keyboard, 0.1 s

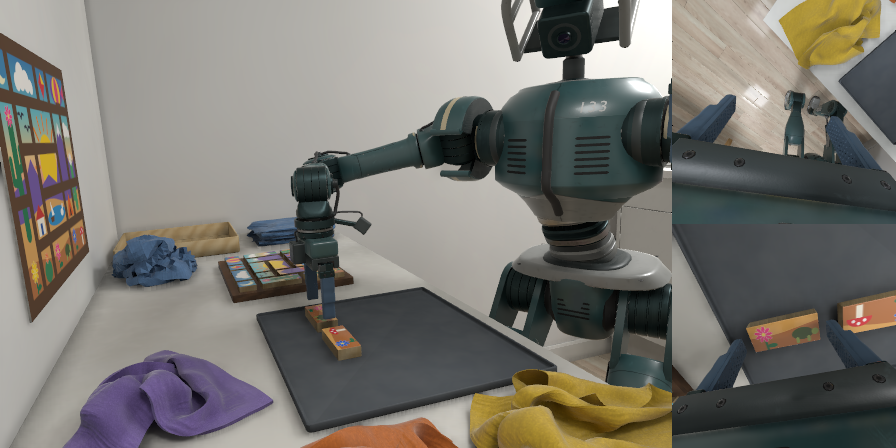R -45 294 838, 0 100 0, 30 0 -95, 97. L 414 42 500, 0 100 0, -74 0 67, 110. Base. Camera 338, -1 18 98, 100 6 0

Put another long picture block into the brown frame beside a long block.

R> f5
